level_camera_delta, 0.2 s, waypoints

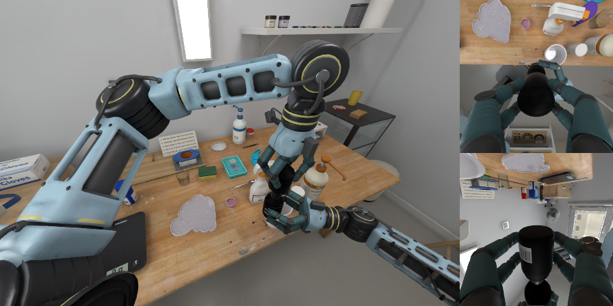R 124 403 247, -97 0 23, -23 -2 -97, 44, tips 18 -30 130, 19 30 131, -19 30 131, -19 -30 131. L 122 266 247, 0 100 1, 93 0 38, 32, tips 19 24 130, 19 -24 131, -19 -25 131, -19 25 131. Base. Head 23 39. Camera 619, 0 63 78, 100 0 0

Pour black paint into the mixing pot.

R505498503472500507485t500508499i500488497m500488497r500512497 L500500500500500500485t499477491i503537481m503538481r503463481 B500500500 E500500
